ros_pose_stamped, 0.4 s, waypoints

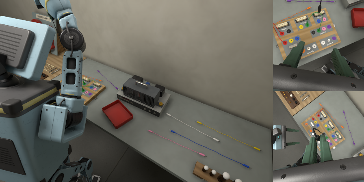R 488 2 616, 32 33 -89, 72 -70 -1, 9. L 410 138 358, 34 -47 -81, -82 -58 0, 60. Base. Camera -259 -631 864, 70 15 -70, 20 -98 -1
right_pose: {position: {x: 0.4880, y: 0.0016, z: 0.6164}, orientation: {x: -0.896, y: -0.376, z: -0.217, w: 0.095}}
right_gripper: {position: 0.0088}
left_pose: {position: {x: 0.4100, y: 0.1377, z: 0.3582}, orientation: {x: 0.845, y: -0.439, z: 0.271, w: 0.139}}
left_gripper: {position: 0.0601}
base: {forward: 0.0000, left: 0.0000, turn_left: 0.000}

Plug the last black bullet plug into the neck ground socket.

right_pose: {position: {x: 0.4878, y: 0.0018, z: 0.6168}, orientation: {x: -0.895, y: -0.377, z: -0.218, w: 0.096}}
right_gripper: {position: 0.0000}
left_pose: {position: {x: 0.4230, y: 0.1225, z: 0.3487}, orientation: {x: 0.847, y: -0.435, z: 0.272, w: 0.138}}
left_gripper: {position: 0.0501}
base: {forward: -0.0001, left: 0.0001, turn_left: 0.000}
